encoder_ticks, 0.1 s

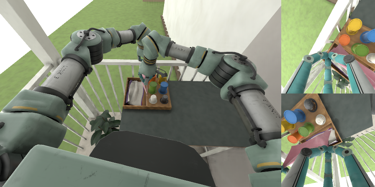R joints 87 4 -85 79 -129 104 93, 530 76 265, 8 11 -99, -63 77 4, 0, tips 0 -10 145, 5 2 144, -5 3 144. L joints 94 12 -106 50 -113 70 -87, 748 115 265, 44 -3 -90, -31 -94 -12, 1, tips 0 9 145, 7 -3 144, -8 -5 145. Torso joints 457. Base. Head 12 52. Camera 98 15 707, 61 12 -79, 20 -98 0
3035,2090,1077,2942,575,3232,3102,0,0,-10,145,5,2,144,-5,3,144,3112,2181,846,2616,761,2845,1060,1,0,9,145,7,-3,144,-8,-5,145,457,0,0,2048,2179,2635

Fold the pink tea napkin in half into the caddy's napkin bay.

3035,2090,1077,2942,575,3232,3102,0,0,0,140,-6,-4,136,6,-4,136,3112,2181,846,2616,761,2845,1060,0,0,-2,140,-6,4,136,6,3,136,457,0,0,2048,2180,2635
